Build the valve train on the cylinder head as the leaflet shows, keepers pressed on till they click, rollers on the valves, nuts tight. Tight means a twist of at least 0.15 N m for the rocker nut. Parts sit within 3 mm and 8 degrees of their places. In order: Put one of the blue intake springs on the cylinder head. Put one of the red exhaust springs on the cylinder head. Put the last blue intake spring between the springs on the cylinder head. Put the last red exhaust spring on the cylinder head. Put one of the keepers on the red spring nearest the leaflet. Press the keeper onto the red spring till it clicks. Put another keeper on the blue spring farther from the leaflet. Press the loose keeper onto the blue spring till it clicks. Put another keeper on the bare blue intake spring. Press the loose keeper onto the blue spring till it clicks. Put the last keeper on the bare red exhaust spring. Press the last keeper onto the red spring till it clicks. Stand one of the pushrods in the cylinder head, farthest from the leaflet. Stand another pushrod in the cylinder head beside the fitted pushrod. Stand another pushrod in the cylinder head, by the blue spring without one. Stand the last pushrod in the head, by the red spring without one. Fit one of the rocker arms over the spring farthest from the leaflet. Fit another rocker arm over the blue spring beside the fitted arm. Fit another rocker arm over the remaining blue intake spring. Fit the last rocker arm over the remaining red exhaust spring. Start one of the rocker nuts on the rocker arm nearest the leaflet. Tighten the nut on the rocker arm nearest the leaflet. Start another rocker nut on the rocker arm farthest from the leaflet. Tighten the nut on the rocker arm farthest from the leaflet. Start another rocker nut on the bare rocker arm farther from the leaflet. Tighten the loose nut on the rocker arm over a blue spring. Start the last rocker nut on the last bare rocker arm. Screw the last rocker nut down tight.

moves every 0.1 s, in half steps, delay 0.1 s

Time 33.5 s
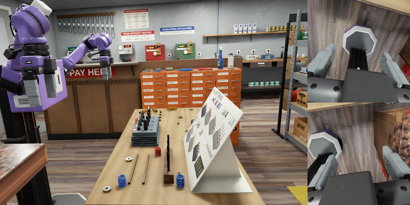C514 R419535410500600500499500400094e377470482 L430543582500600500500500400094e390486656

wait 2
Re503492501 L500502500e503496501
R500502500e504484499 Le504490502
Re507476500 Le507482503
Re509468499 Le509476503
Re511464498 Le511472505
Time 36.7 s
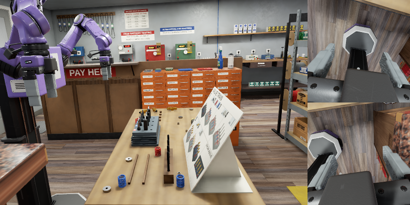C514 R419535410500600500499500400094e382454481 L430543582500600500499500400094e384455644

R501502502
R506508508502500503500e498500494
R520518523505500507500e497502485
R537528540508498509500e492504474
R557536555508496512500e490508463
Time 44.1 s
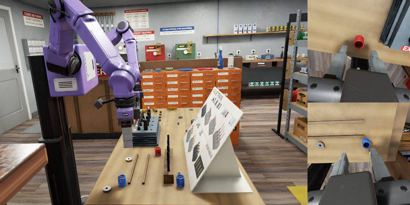C514 R475583422500600501509501400046e430464447 L471597573500600501494501400046e458473617

R466588475
R479564483500498500500
R492536491
hold
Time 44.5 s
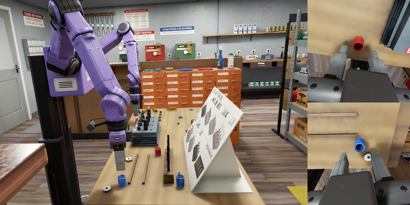C514 R469598418500600500511500401046e433472441 L471599573500600500494500400046e458473617

R500504500
hold
hold
hold
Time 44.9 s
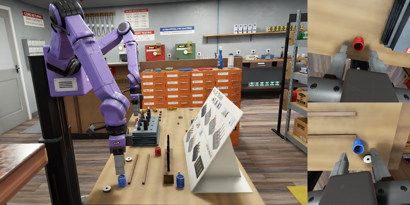C514 R469599418500600500511500401046e433472441 L471599573500600500494500400046e458473617

R500508500
R500518500
R500532500
R500540500
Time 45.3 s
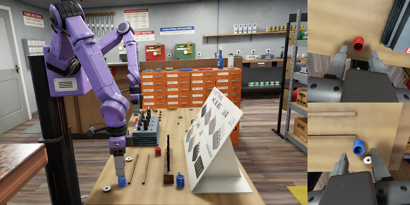C514 R469601418500600500511500401046e434474440 L471599573500600500494500400046e458473617

R501546502499500498500
R500546500
R500542500
R500532500
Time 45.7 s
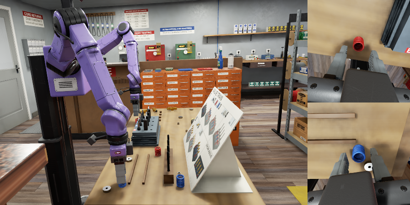C514 R469609418500600500511500401046e437479439 L471599573500600500494500400046e458473617

R500520500
hold
hold
R500500500500500500460
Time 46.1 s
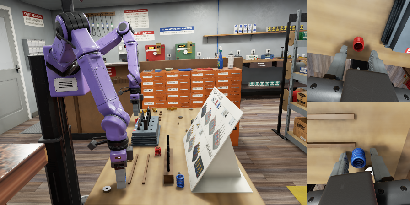C514 R469612417501600500511500401046e438481438 L471599573500600500494500400046e458473617

R498500501500500500460
R500500500500500500462
hold
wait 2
R500484507
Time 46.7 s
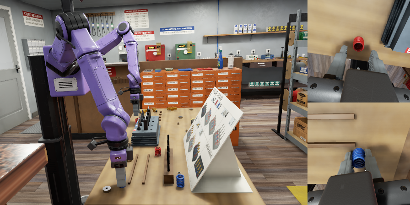C514 R469612417501600500511500401026e438481438 L471599573500600500494500400046e458473617

R501466519
R507444549500502500500
R508432579501504502500
R510426607501506502500
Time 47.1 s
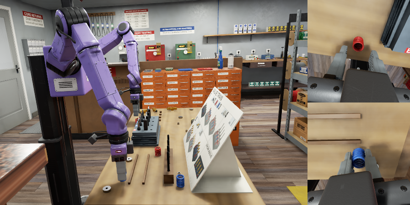C514 R470606422501600500510500401026e437477440 L471599573500600500494500400046e458473617

R512428620501506502500 L499500503
R513432626500506500500
R513436629500506500500
R511440630501506502500
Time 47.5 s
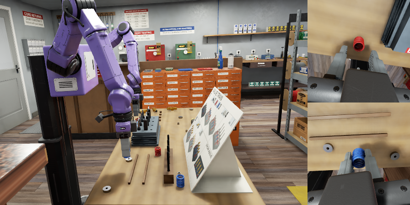C514 R472593444501600499507499400026e440461458 L471599573500600500494500400046e458473617

R512442632501506502500
R512444632501506502500
R513446634501506502500
R513448636503506501500
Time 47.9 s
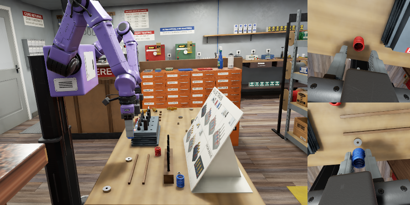C514 R475583465500600499503499400026e439453475 L471599573500600500494500400046e458473617

R513452636503508501500
R514456638502508499500
R514460638502508499500
R514466641503506501500
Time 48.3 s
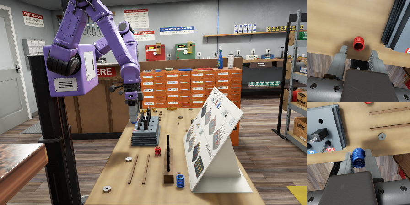C514 R477576488501600499498499400026e435448490 L471599573500600500494500400046e458473617

R515472642503506501500
R514490641503506501500
R513508634503506501500
R509526603
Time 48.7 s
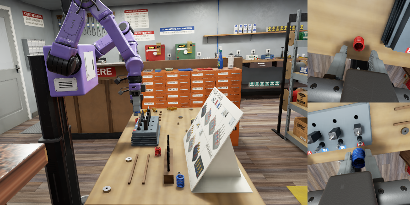C514 R479573510500600499495499400026e434448504 L471599573500600500494500400046e458473617

R508536565
R504530531
hold
hold
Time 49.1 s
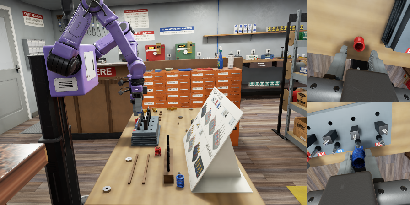C514 R480578518500600500494500400026e438451509 L471599573500600500494500400046e458473617

hold
hold
hold
hold
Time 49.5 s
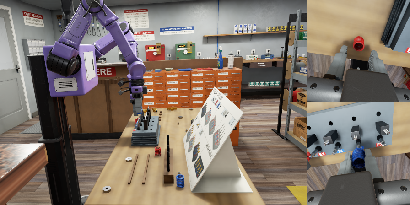C514 R480578519500600500494500400026e438451509 L471599573500600500494500400046e458473617

R500506500
R502512499
R500520500
R500528500
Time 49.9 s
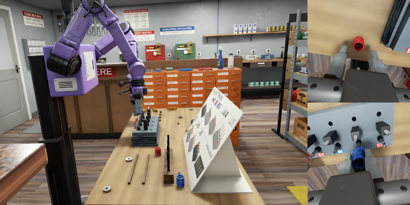C514 R480580518500600500494500400026e439452509 L471599573500600500494500400046e458473617

R500538500
R500546500
R500552500
R500554500
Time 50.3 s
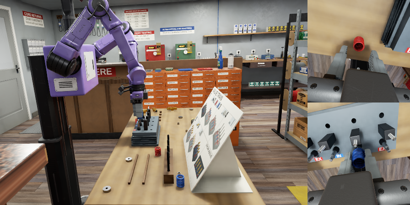C514 R480587519500600500494500400026e445456510 L471599573500600500494500400046e458473617

R500548500
R500538500
R500524500
hold
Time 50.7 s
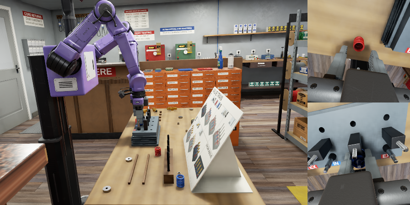C514 R480594519500600500494500400026e450461511 L471599573500600500494500400046e458473617

hold
hold
R498500501500502500512 L500508500
L501520502502500499500
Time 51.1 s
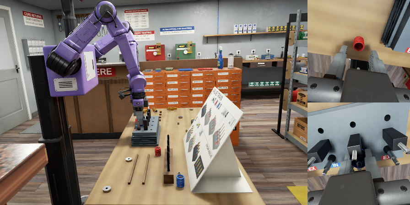C514 R480594519500600500494500400038e450461512 L471599573500600500494500400046e458473617

R500500500 L501532502
L500540500
L499544498
R500498500 L500546500
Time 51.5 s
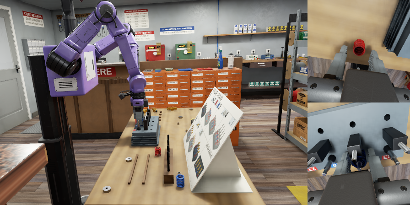C514 R480594519500600500493500400038e450461512 L471605573500600500493500400046e461477614

R500486500 L500540500
R500468500 L498534501
R500438500 L500520500
R502412496
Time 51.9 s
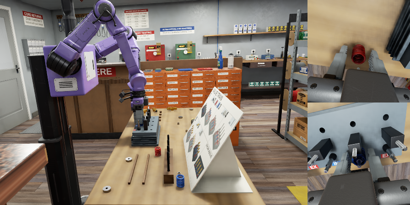C514 R480590519500600500493500400038e447458511 L471611573500600500494500400046e463482611

R514394488 L500502500500500500500
R532392476 L499500498500500500460
R555406460 L500500500500500500460
R575422447 L500500500500500500462
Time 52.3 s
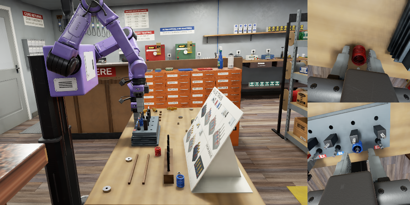C514 R484573515501600500493500400038e436449506 L471611573500600500494500400026e463482611

R590442436
R596458432
R597474429
R594484431
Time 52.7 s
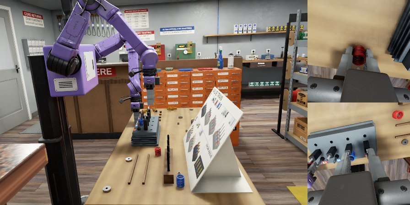C514 R500564505500600500493500400038e440451499 L471611573500600500494500400026e463482611

R579492442
R560496457
R534498475
R515500490
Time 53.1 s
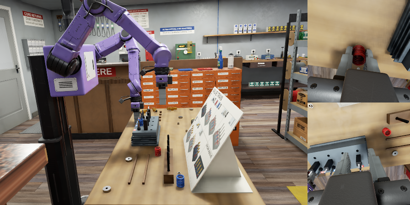C514 R511563496500600500493500400038e446455494 L471611573500600500494500400026e463482611

L500500500
hold
hold
L500484500
L500464500
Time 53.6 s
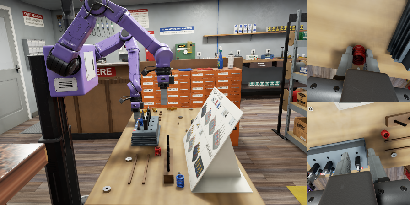C514 R511563496500600500493500400038e446455494 L471611573500600500494500400026e463482611

L501428497e475450531
L501398494e465436545
L508380480e459432547
L514376464e460444541
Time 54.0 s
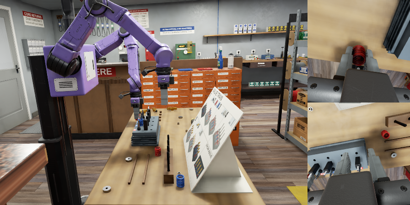C514 R511563496500600500493500400038e446455494 L471599573501600500494500400026e458472617

L526386442e472462519
L535400420e484480494
L543422403e501498466
L544446395e510512447
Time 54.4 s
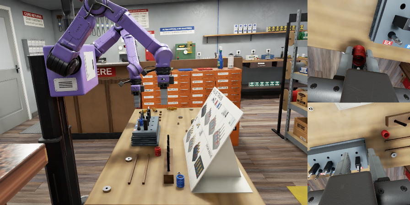C514 R511563496500600500493500400038e446455494 L476581563501600501494501400026e454467618

L537478412e516522445
L528502438e515524454
L514510467
hold
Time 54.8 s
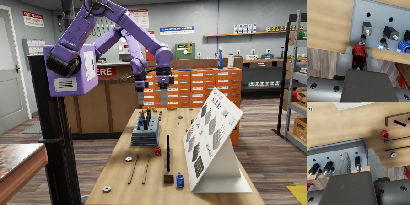C514 R511563496500600500493500400038e446455494 L482577549500600501494501400026e456471610

L501502497
hold
hold
hold
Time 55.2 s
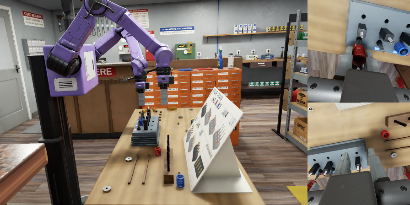C514 R511563496500600500493500400038e446455494 L482578548500600500494500400026e457471609

L500506500
L501512502
L499522503
L501528502
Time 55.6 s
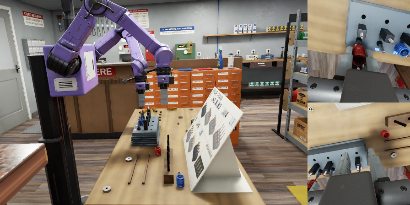C514 R511563496500600500493500400038e446455494 L482579549500600500494500400026e457471609

L500538500
L500546500
L499554498
L500554500
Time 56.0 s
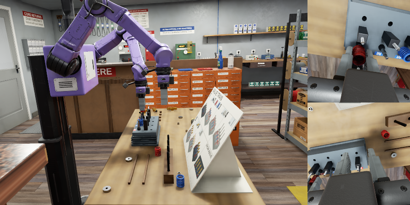C514 R511563496500600500493500400038e446455494 L482587549500600501494501400026e459476607

L498548501
L498538501e507520486
L500524500e504512488
Le501506494
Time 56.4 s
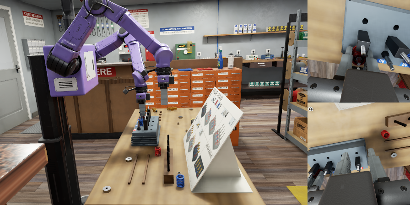C514 R511563496500600500493500400038e446455494 L482594549500600500494500400026e461480605

hold
hold
R500494500
R500490500
R500486500
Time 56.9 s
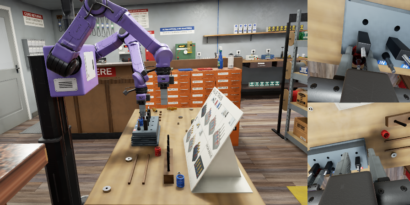C514 R511563496500600500493500400038e446455494 L482594549500600500494500400026e461480605

R500486500
hold
hold
hold
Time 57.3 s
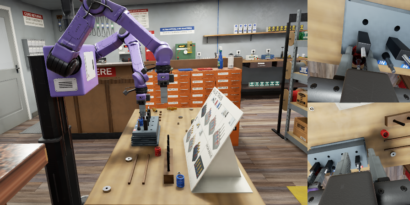C514 R511561496500600500493500400038e445454494 L482594549500600500494500400026e461480605

hold
hold
R498500501e501500477
R496502501499498503500e503502452
R497502499e503506430
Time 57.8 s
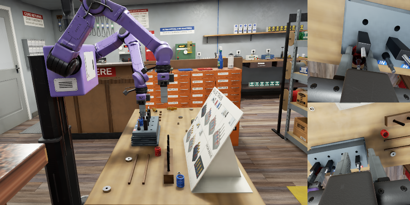C514 R511561496500600500493500400038e445454491 L482594549500600500494500400026e461480605

R502500499500500500500e504510435
Re500508454
R503498501
hold
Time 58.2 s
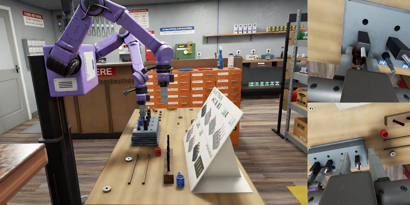C514 R511561496500600500493500400038e446455482 L482594549500600500494500400026e461480605

hold
hold
R509506484 L500502500500500500512
R520514465
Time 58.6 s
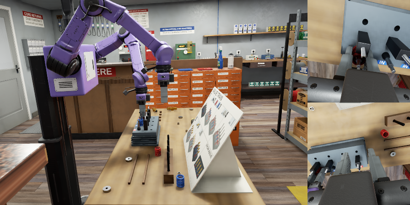C514 R511561496500600500493500400038e446456482 L482594549500600500494500400038e461480605

R536526432
R547536405502500499508
R551546383
R549550372 L500496500
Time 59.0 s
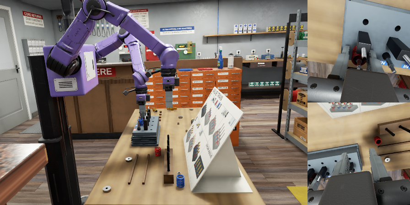C514 R517565485500600500494500400046e449459478 L482594549500600500494500400038e461480605

R542552370 L500482500
R534552368 L498462501
R524554368 L499430503e481458522
R514556365 L501402512e472442536
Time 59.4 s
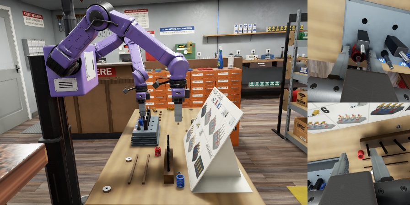C514 R525575461500600501493501400046e456472465 L482589549501600500494500400038e460477607

R507556365 L504388534e465434558
R497558364 L506390562e459436579
R489558367 L509410591e459446596
R483560369 L510430614e456458602
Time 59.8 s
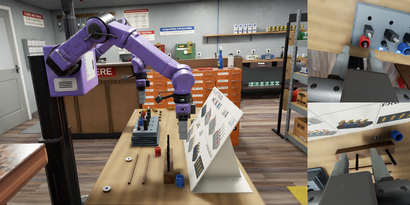C514 R525585438500600501494501400046e457484455 L483571556501600500494500400038e453466618

R477562373 L513452629e456470605
R472566381 L513466634e454478604
R473560407 L513478636e454488599
R481550436 L512486632e454494592
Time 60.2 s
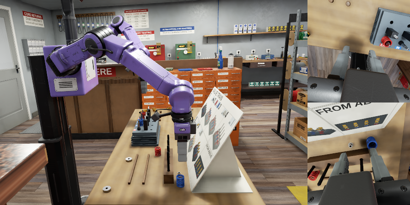C514 R521594420500600501494501400046e456493449 L485565575501600499494500400038e448463632

R490530468 L509494613e461500575
R497514488 L508498586501500502500e473502552
L504502553
hold
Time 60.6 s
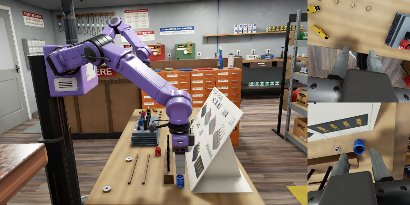C514 R519599415500600501493501400046e455500446 L487563594500600499494499400038e440462647

hold
hold
hold
hold
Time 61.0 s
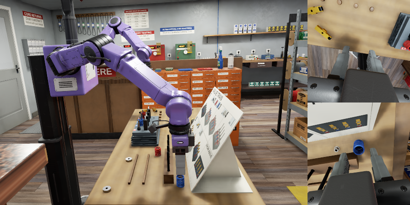C514 R519599414500600501493501400046e455500446 L487563594500600500494500400038e440462647

hold
hold
R501500502
hold
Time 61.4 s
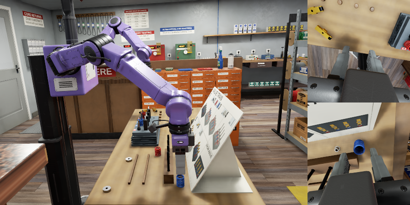C514 R519599414500600501493501400046e455500446 L487564594500600500494500400038e440462647

hold
hold
R498508501498498501500
R497518499
R499530498
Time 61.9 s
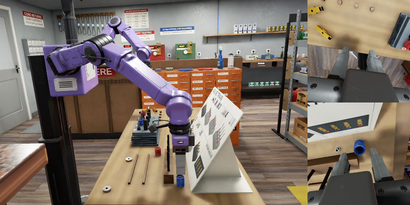C514 R519600415500600500494500400046e456500446 L487563594500600500494500400038e440462647

R499540498
R500544500
R500546500
R500540500
